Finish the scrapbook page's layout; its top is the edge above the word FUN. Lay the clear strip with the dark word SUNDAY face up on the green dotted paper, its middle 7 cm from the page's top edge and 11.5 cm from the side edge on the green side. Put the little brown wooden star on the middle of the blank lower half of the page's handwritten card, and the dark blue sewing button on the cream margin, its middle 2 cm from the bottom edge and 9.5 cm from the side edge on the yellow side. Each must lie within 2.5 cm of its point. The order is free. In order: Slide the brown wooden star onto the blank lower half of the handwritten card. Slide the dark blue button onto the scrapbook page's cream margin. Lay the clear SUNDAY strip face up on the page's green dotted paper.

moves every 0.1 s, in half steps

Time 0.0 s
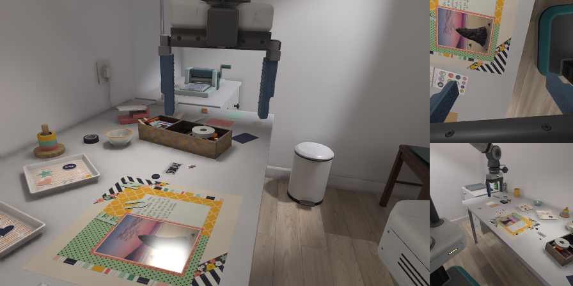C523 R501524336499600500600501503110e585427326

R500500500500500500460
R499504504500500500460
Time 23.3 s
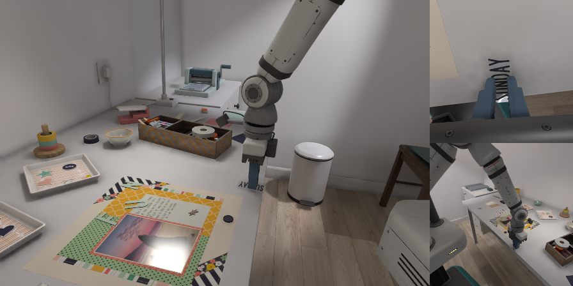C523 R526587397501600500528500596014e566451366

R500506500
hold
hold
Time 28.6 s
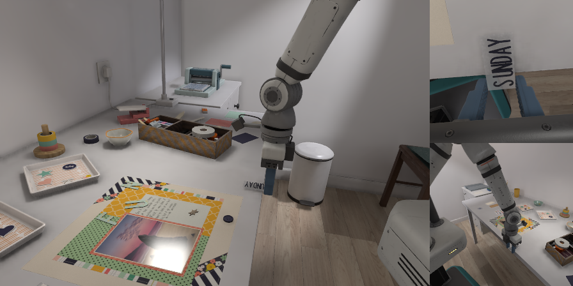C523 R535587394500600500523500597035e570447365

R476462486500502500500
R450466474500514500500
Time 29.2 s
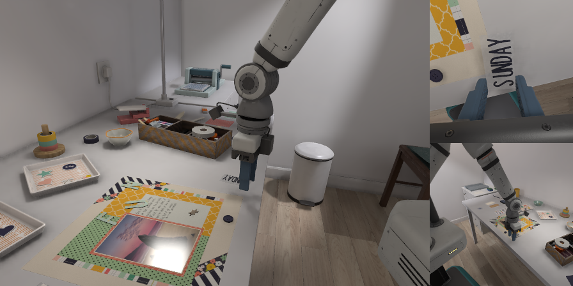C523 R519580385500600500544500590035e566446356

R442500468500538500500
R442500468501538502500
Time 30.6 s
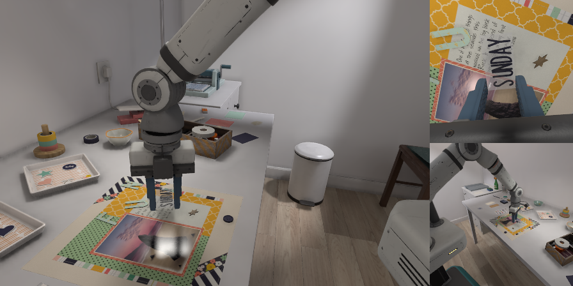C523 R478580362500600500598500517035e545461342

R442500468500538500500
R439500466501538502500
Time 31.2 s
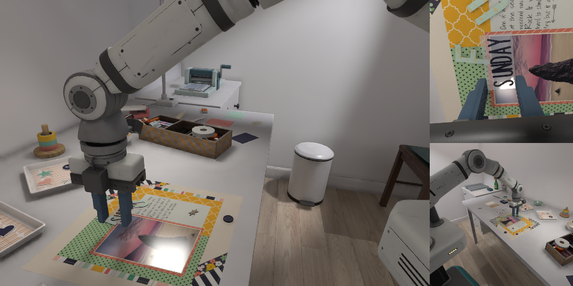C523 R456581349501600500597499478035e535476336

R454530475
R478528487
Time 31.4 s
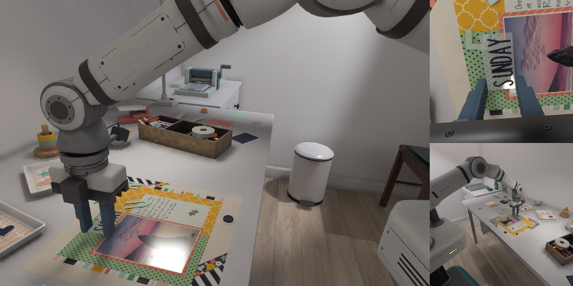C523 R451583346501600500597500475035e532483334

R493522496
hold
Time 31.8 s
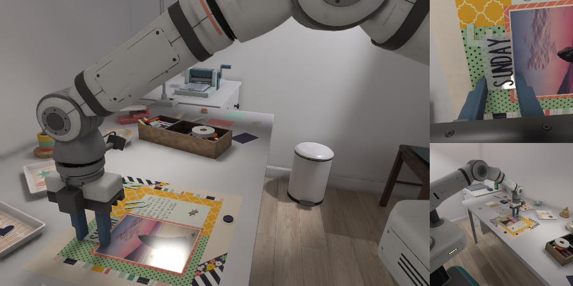C523 R449587345500600500597500476035e531485334

hold
R500500500500500500510
R500500500500500500506
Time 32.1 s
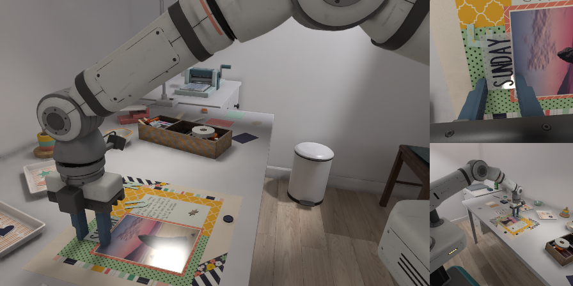C523 R449587346500600500597500476035e531485334

hold
hold
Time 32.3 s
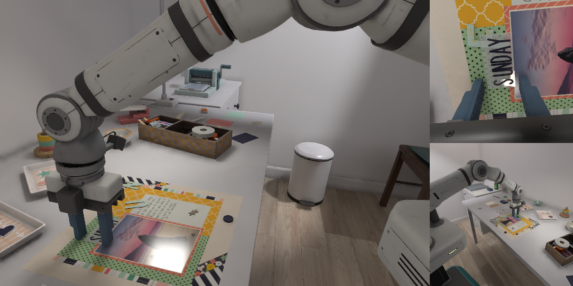C523 R449587346500600500597500476044e531485334

hold
hold
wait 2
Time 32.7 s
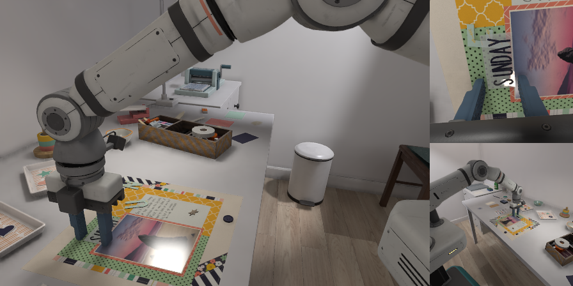C523 R449587346500600500597500476041e531485334

R500490500
R500478500
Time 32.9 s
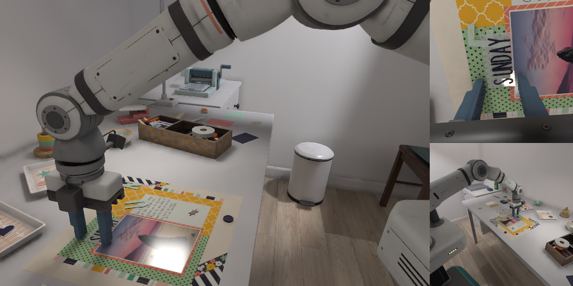C523 R449586346500600500597500476041e531485334

R502456499
R506438498
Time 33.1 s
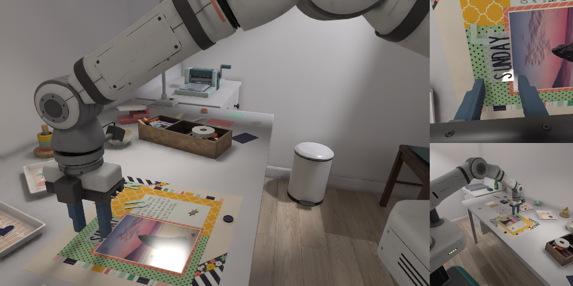C523 R450580346500600500597500476041e532482334

R516420498
R526412497
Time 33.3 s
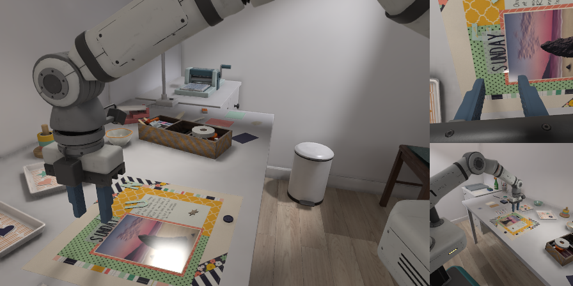C523 R452572345500600500597500476041e534476334

R536420495
R538438494
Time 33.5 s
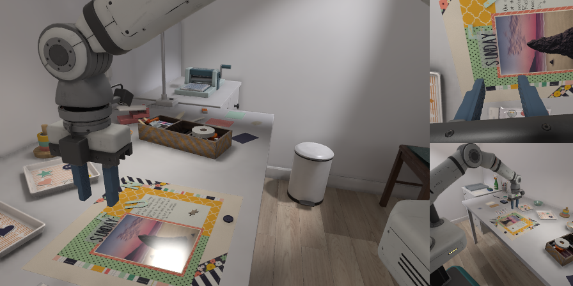C523 R456564345499600500597501476041e538469333

R531460494
R520476497
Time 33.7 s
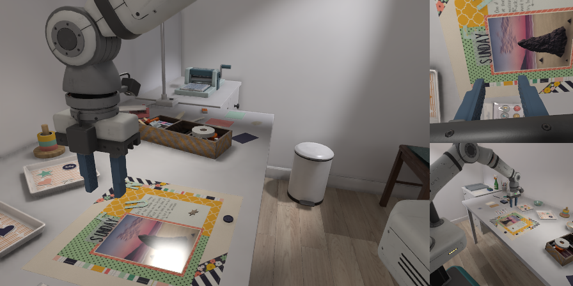C523 R459560344499600500597501476041e542463333

R510490499
hold
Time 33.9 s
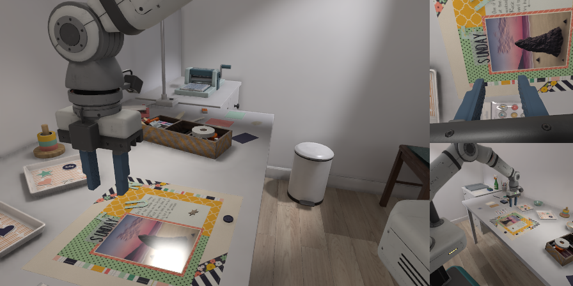C523 R459559344500600500597500476041e543462332

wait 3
R500498500
hold
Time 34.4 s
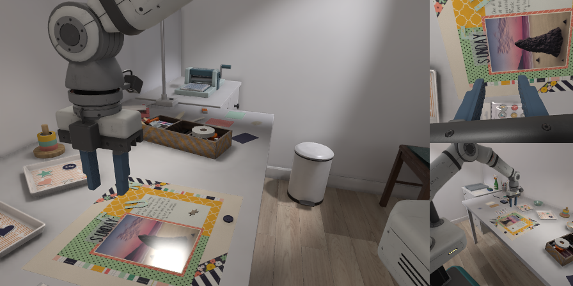C523 R459559344500600500597500476041e543462332

hold
hold
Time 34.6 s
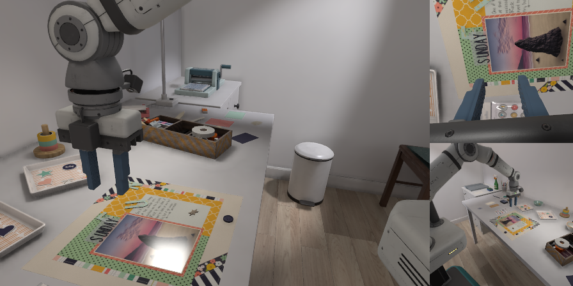C523 R459559344500600500597500476041e543462332

hold
hold
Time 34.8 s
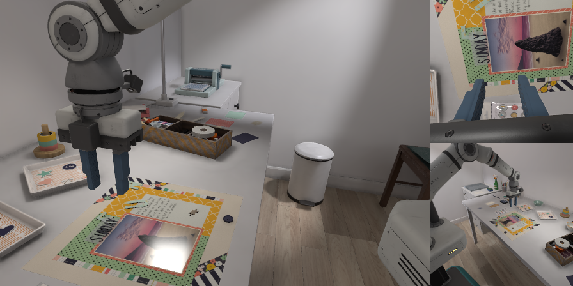C523 R459559344500600500597500476041e543462332

hold
hold
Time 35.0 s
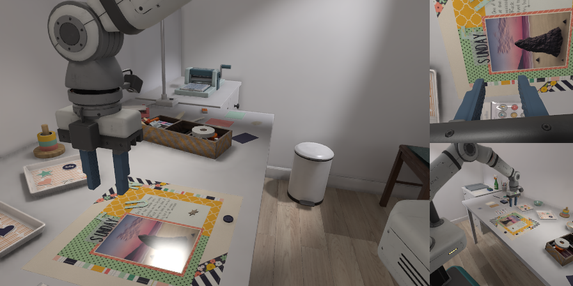C523 R459559344500600500597500476041e543462332

hold
hold
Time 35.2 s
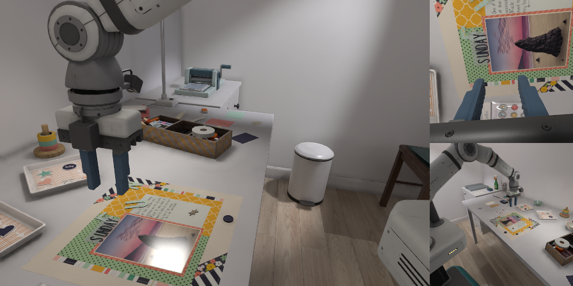C523 R459559344500600500597500476041e543462332

done
